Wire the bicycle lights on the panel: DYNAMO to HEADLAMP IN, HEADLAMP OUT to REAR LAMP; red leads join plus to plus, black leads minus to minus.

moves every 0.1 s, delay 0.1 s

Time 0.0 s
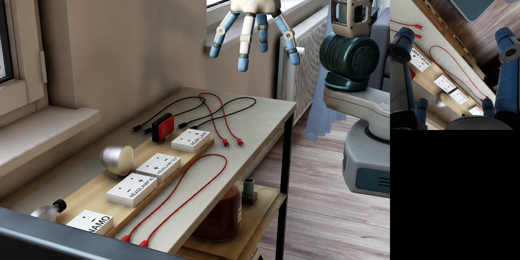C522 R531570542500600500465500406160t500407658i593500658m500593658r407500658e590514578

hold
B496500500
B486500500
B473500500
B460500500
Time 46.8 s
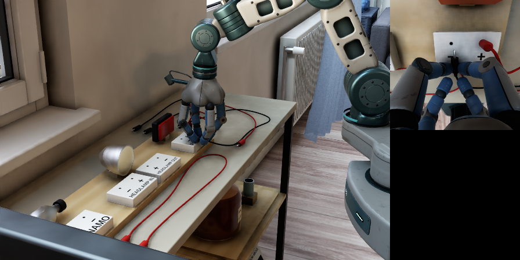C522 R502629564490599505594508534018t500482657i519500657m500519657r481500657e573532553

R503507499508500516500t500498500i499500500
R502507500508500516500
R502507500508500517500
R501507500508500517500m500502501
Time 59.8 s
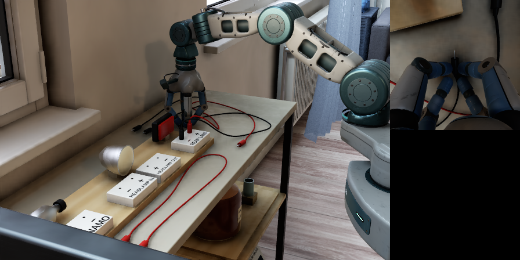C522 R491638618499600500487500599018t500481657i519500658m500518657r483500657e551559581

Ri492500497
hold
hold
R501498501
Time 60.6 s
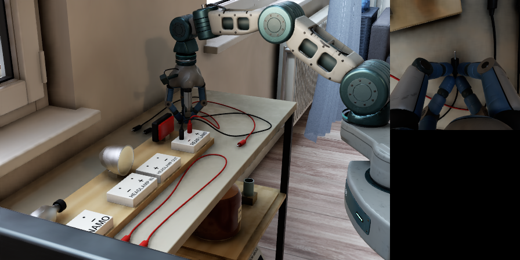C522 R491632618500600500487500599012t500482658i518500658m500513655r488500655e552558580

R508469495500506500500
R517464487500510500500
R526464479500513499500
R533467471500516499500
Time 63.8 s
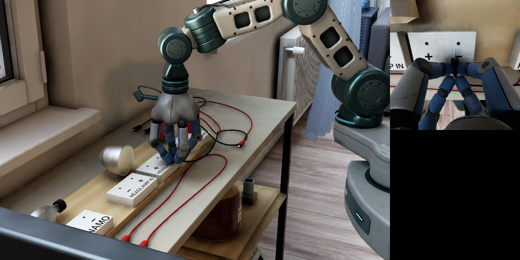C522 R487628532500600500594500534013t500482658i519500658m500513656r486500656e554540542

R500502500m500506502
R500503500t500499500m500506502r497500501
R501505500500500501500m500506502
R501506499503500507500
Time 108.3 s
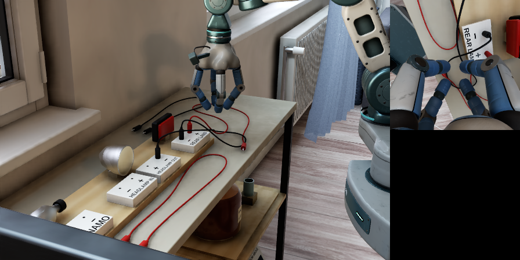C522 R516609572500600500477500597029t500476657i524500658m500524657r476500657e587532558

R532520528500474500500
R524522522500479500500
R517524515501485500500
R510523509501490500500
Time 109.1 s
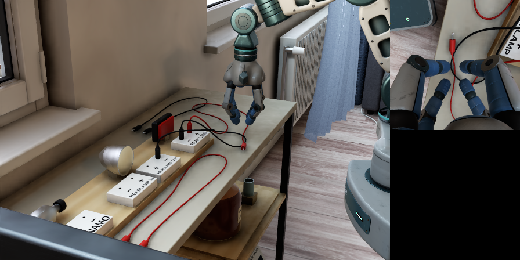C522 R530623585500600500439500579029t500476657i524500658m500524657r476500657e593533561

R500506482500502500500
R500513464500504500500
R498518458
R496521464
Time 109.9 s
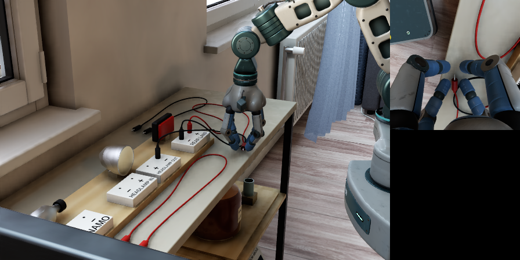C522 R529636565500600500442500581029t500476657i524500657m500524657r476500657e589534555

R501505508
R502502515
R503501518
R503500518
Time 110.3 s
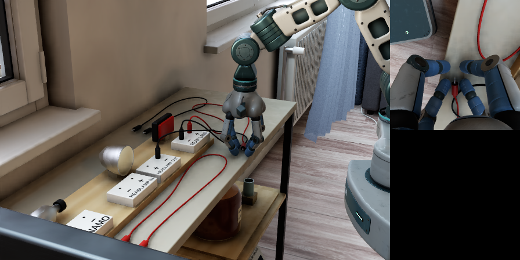C522 R529638569500600500442500581029t500476657i524500657m500524657r476500657e589534557

R503500518
R503500518
R503500519
R503500518
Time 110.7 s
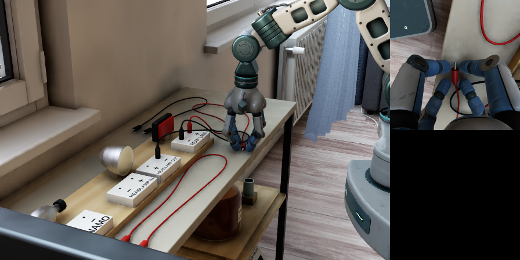C522 R530638577500600500442500581029t500476657i524500657m500524657r476500657e589535560

R502500511
hold
hold
R500502500
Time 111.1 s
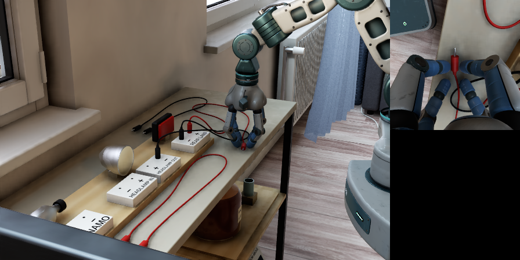C522 R531638581500600500442500581029t500476657i524500657m500524657r476500657e590535561

R500504500t500504500i495500500m500495500r505500500
R500504500
Rt500504500i495500500
Rt500505500i495500500m500495500r505500500
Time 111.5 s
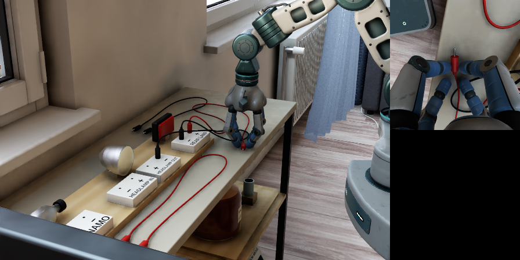C522 R531638581500600500442500581022t500479657i521500658m500520657r479500657e589535561

Rt500501499i497500499m500498499r502500499
Rt500504498i492500497m500493497r507500497
Rt500505498i491500497m500493497r507500497
Ri492500497
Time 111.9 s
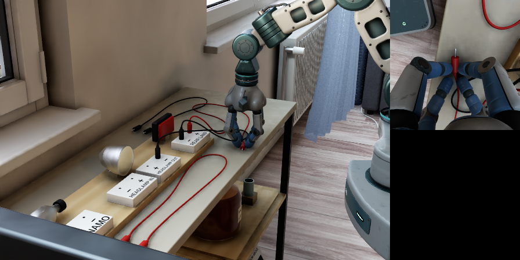C522 R531638581499600500442500581016t500481657i519500657m500516656r484500656e589535561

Rr503500499
hold
hold
R501498501
R501491501
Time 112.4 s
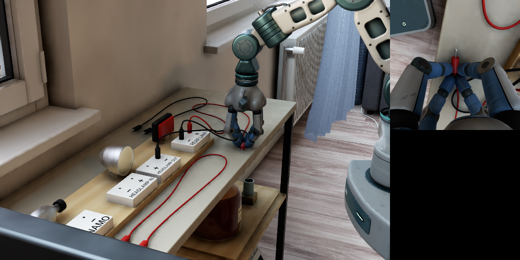C522 R531638581499600500442500581012t500482657i518500657m500513655r488500655e589535561

R500483500
R499479497500501500500
R496482488500505500500
R491486477500509499500
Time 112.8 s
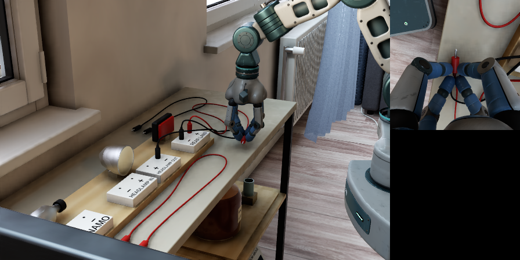C522 R531631580499600500443500582012t500482657i518500657m500512655r488500655e592533559

R486490466500512499500
R482492459500513500500e492501487
R479495454500512500500e489503486
R476497452500510500500
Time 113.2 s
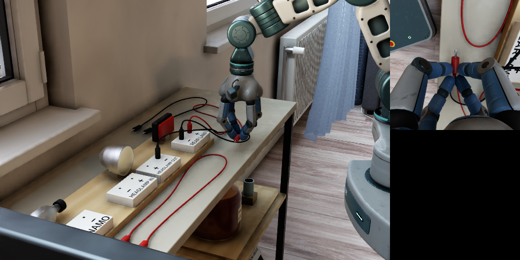C522 R525627565500600500458500591012t500482657i518500657m500512655r488500655e589533554

R473500451500508500500
R473500451499507500500
R473499451499507500500
R473499452500508500500
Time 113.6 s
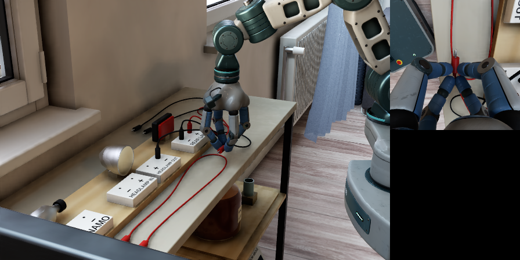C522 R513627544500600500470500595012t500482657i518500657m500512655r488500655e578534548

R473500451500508501500
R473500451500509501500
R473499451500510500500e472512479
R473499452499512500500e471515479
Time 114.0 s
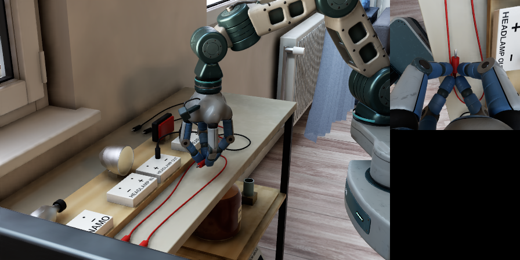C522 R502626524500600501482500598012t500482657i518500657m500512655r488500655e566538539

R472499452499513501500
R471499454500515501500
R470499455500521500500
R471498460500526500500
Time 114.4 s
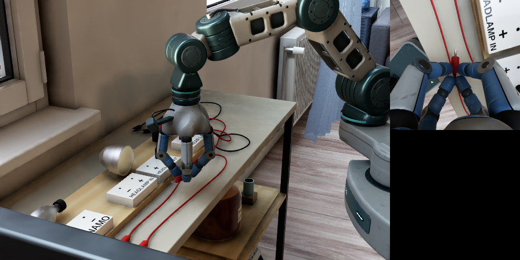C522 R490626504501600500504500600012t500482657i518500657m500512655r488500655e552544529

R476498472500527501500
R484499485500525501500
R491499496500520501500
R496499503500517501500
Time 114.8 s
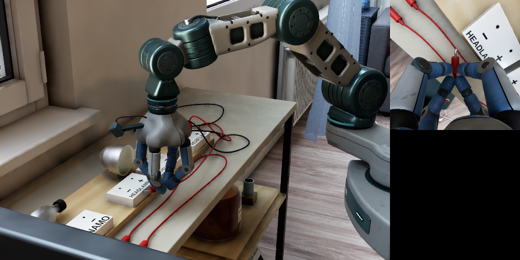C522 R481625493501600500540499592012t500482657i518500657m500512655r488500655e544547523

R499498513499522501500
R501498522499528501500e507500514
R504499532500531500500
R506500537500530500500
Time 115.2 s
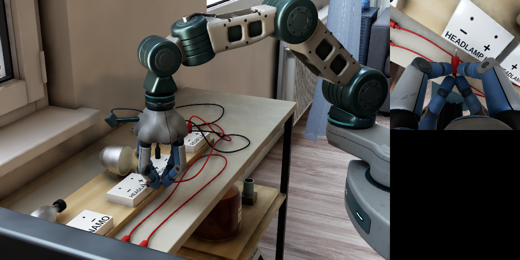C522 R480625500500600500569500572012t500482657i518500657m500512655r488500655e547547528

R505500538500525500500
R504501535500520500500
R502502529500515500500
R501503525500511499500
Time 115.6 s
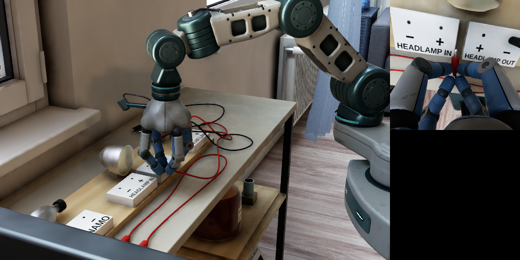C522 R482625515499600500590501544012t500482657i518500657m500512655r488500655e551544536

R500503520500507499500
R500503516501504500500
R500501509501502500500
R500500503
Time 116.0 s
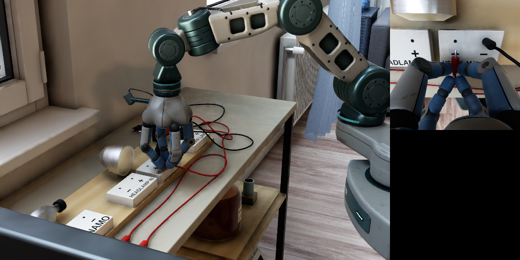C522 R482626523500600500594500535012t500482657i518500657m500512655r488500655e551544538

hold
hold
R501503500
R501505499t500503499i495500498m500500501r499500501
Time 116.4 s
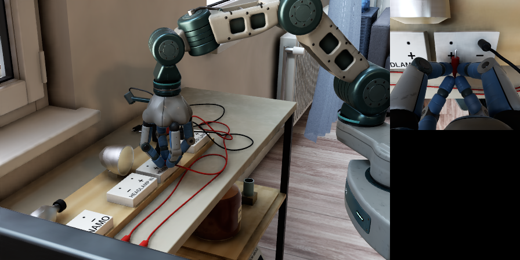C522 R483627523500600500594500535012t500482657i518500657m500512655r488500655e551545538

R501505500i496500499m500502501r498500501
R500504500t500501500i499500500m500504502r495500502
R500502500t500499500i501500500m500506502r494500502
Rm500506502
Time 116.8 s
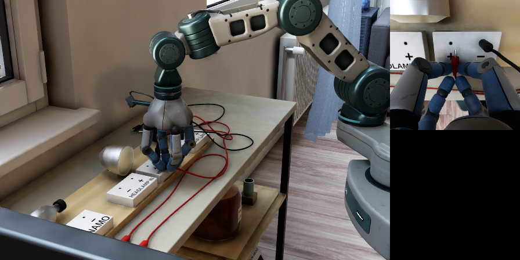C522 R483628523500600500594500535014t500481658i519500658m500514656r485500656e551545538

R500503500m500506501
R500505500500500501500
R501506499503500507500m500501500
R502507499506500513500
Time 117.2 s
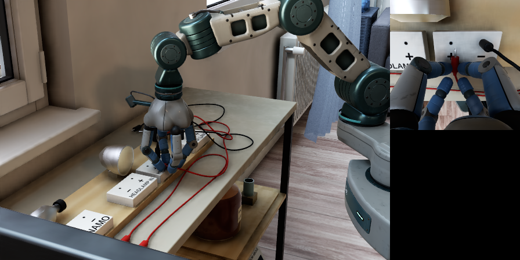C522 R483628523496600502594503535020t500481657i519500657m500520658r481500657e553544538

R503507499508500516500m500499500e529494491
R502508499508500517500t500500501
R502508499508500517500
R501508500508500517500
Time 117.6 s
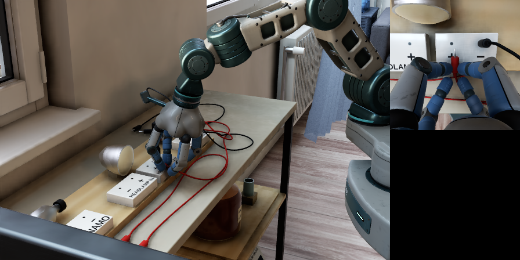C522 R483629523471595513591523536019t500482657i519500657m500520658r481500657e565541534

R501508500508500516500m500499500
R501508501508500516500t500499501
R501508501508500517500t500499501
R501508501508500517500e513510485
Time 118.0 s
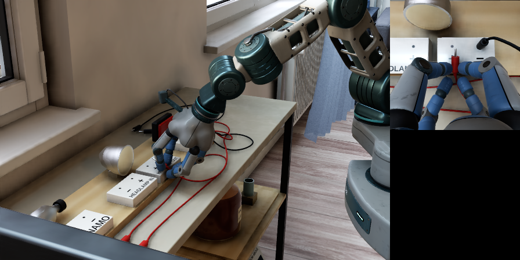C522 R483630523448582523582541539019t500481658i520500658m500519657r481500657e572540530

R500508501509500516500i498500500e516520482
R499506501508500515500e515523481
R499505501505500509500e509515488
R499503501t500501499e502507495
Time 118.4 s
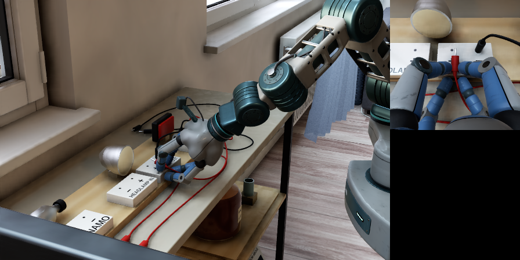C522 R483632523433567531573552544020t500480659i520500658m500519657r481500657e578547523

Ri497500499
Rm500501500
Rt500502499
hold
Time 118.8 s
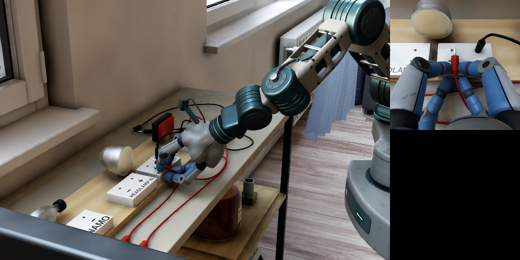C522 R483632523433567531573552544020t500480658i520500658m500519657r481500657e579547523

R499501501i496500499
Rm500497500r503500500
R500501501t500504498i493500497m500496498r504500498
Rt500506497i490500495m500493497r507500497
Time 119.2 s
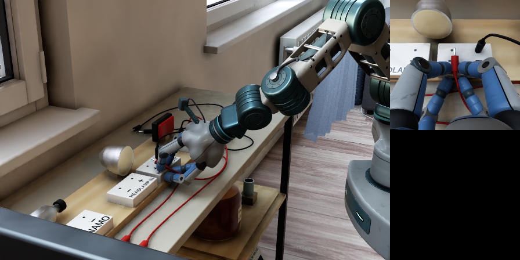C522 R483632523433567531573552545019t500480658i520500659m500518657r482500657e579547523

hold
Rt500505498i491500496
hold
hold
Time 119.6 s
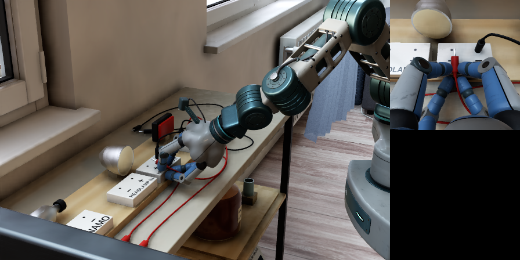C522 R483632523433567531573552545016t500481657i519500658m500516656r485500656e579547523

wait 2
R499499501
R499495501499501499500
R499491501498500497500
R498489502498498494500e498488511
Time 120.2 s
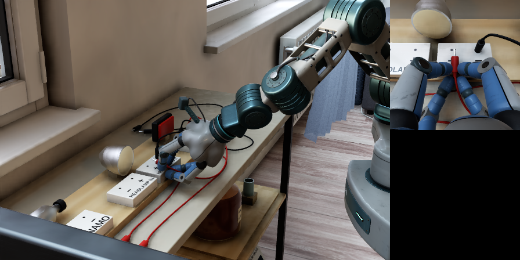C522 R483630523434568531574551544014t500481657i519500658m500514655r486500655e579546524

R497489502497496492500e497486515
R497490502496495492500
R498491503496496492500
R497493503497496491500
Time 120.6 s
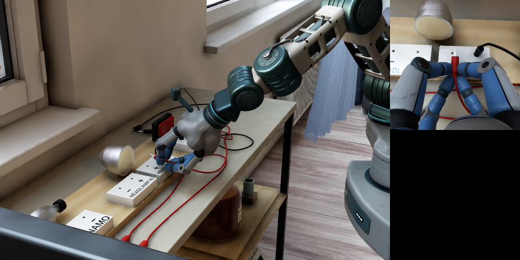C522 R483626524440576524576545546014t500481657i519500658m500514655r488500655e578541530

R496496504497496491500
R496496504497496491500
R496496504497495491500
R495496504497495491500
